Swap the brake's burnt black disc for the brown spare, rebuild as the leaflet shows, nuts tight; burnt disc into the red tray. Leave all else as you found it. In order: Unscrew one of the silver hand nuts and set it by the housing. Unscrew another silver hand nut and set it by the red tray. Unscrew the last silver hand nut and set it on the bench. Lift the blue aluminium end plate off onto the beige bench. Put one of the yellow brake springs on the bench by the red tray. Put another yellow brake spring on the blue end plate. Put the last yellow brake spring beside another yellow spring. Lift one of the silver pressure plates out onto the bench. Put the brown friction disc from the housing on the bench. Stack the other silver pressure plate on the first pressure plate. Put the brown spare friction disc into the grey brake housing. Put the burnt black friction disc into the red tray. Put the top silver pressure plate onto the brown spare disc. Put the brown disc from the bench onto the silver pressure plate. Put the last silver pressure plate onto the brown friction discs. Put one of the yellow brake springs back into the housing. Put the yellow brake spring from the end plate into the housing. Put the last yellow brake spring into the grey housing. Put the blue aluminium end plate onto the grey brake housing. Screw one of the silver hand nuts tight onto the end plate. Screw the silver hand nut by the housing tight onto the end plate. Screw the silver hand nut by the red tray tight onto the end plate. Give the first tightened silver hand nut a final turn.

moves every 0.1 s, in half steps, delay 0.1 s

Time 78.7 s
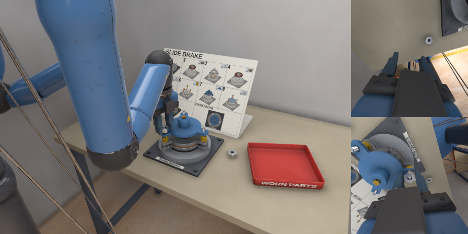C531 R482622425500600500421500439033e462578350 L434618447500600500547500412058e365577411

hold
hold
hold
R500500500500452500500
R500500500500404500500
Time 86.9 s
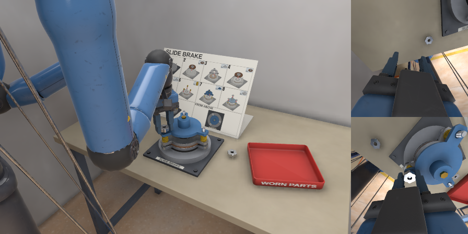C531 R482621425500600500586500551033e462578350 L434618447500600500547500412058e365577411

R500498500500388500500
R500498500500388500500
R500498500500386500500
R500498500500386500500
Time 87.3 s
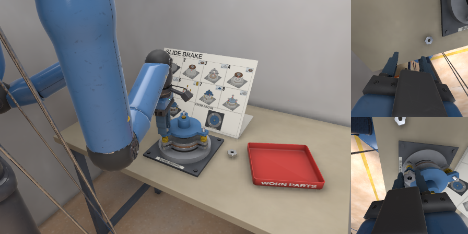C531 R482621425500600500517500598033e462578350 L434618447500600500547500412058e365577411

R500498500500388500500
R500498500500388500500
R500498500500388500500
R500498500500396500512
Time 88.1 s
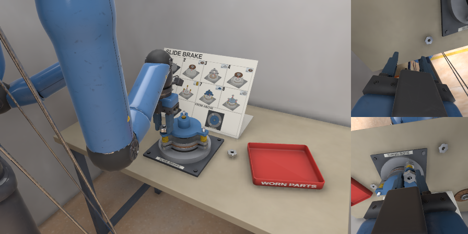C531 R482621425500600500412500547041e462578350 L434618447500600500547500412058e365577411

hold
R500500500500508500500
R500500500500550500500
R500498500500594500500
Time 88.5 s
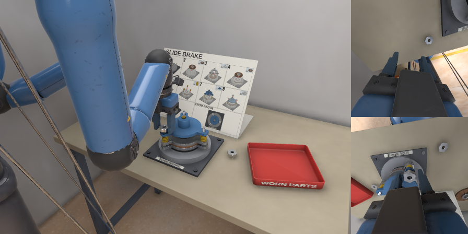C531 R482621426500600500415500553045e462578350 L434618447500600500547500412058e365577411

R500498500500614500500
R500500500500618500500
R498500499500618500500
R498500499500618500500
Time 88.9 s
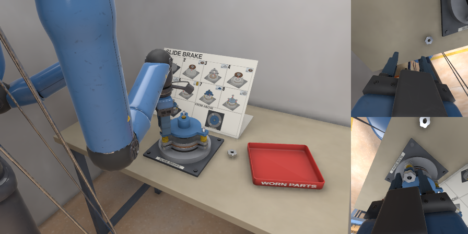C531 R482621426500600500485500599045e462578350 L434618447500600500547500412058e365577411

R501500498500618500500
R501500498500616500500
R500500500500616500500
R500500500500618500500
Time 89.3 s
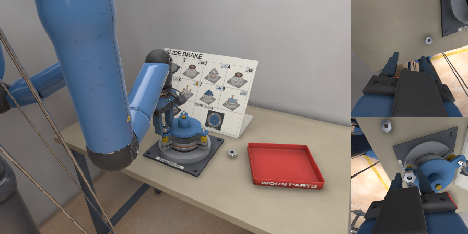C531 R482621425501600500568500574045e462578350 L434618447500600500547500412058e365577411

R500498500500618500500
R500498500502618501500
R500500500502618501500
R500500500499616502500
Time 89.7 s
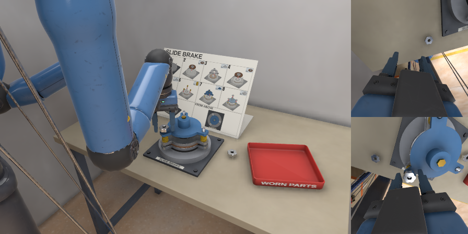C531 R482621425500600500600500492045e462578350 L434618447500600500547500412058e365577411

R500500500499616502500
R500500500500618500500
R498500499500618500500
R498498499500618500500
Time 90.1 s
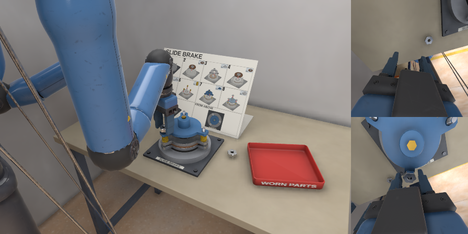C531 R482621425500600500557500418045e462578350 L434618447500600500547500412058e365577411

R500498500500618500500
R500500500500616500500
R500500500500618500500
R500500500500612500460
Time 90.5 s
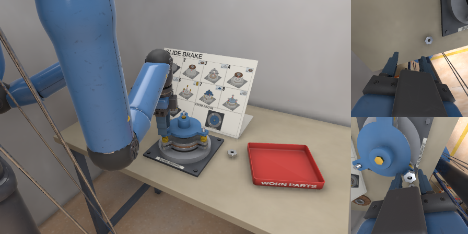C531 R482621425500600500471500404045e462578350 L434618447500600500547500412058e365577411

R500500500500590500460
R500500500500564500460
R500498500500534500500
hold
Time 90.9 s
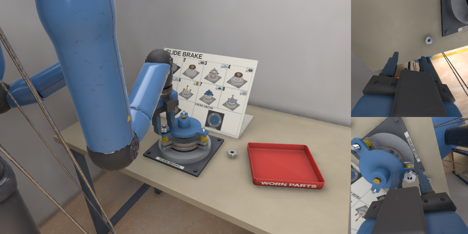C531 R482621425500600500423500436045e462578350 L434618447500600500547500412058e365577411

hold
R500500500
R500500500500500500460
hold
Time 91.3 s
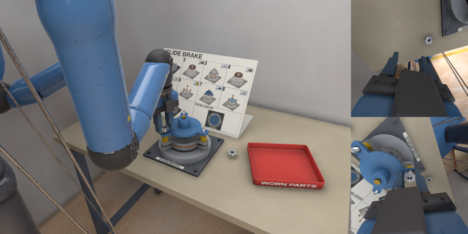C531 R482621425500600500420500439033e462578350 L434618447500600500547500412058e365577411

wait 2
R500500500500452500500
R500500500500404500500
R500500500500388500500
R500500500500386500500
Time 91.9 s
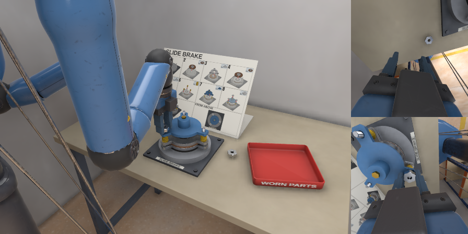C531 R482621425500600500447500415032e462578350 L434618447500600500547500412058e365577411

R500500500500386500500
R500500500500386500500
R500500500500386500500
R500500500500386500500
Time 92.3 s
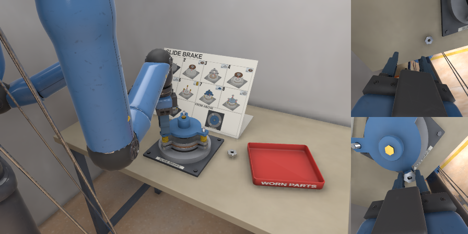C531 R482621425500600500530500405032e462578350 L434618447500600500547500412058e365577411

R500500500500386500500
R500500500500386500500
R500500500500386500500
R500500500500386500500
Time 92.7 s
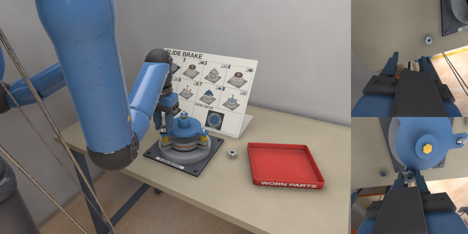C531 R482621425500600500592500461032e462578350 L434618447500600500547500412058e365577411

R500500500500386500500
R500500500500386500500
R500500500500388500500
R500500500500386500500
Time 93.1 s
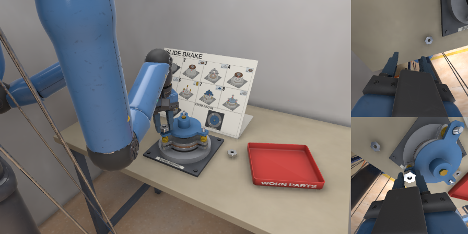C531 R482620425500600500589500545032e462578350 L434618447500600500547500412058e365577411

R500500500500386500500
R500500500500386500500
R500500500500386500500
R500500500500386500500
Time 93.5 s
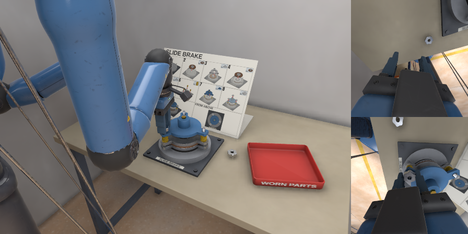C531 R482620425500600500523500597032e462578350 L434618447500600500547500412058e365577411

R500500500500386500500
R500500500500394500500
R500496500500434500500
R500494500
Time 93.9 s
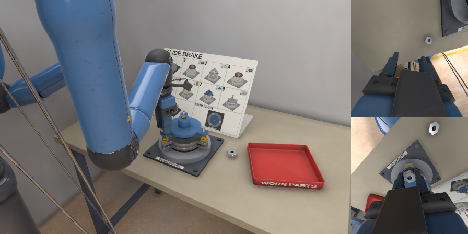C531 R482620425500600500442500582032e462578350 L434618447500600500547500412058e365577411

R500494500
hold
hold
hold
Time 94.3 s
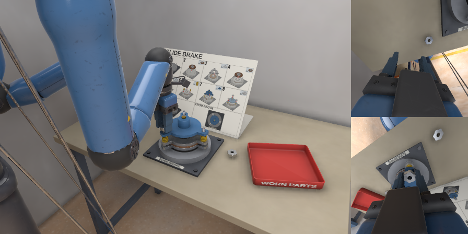C531 R482620425500600500435500576032e462578350 L434618447500600500547500412058e365577411

R500488500 L514494497
R501478498 L532488494
R512476489500512500500 L559484490
R527480477500524500500 L582482483
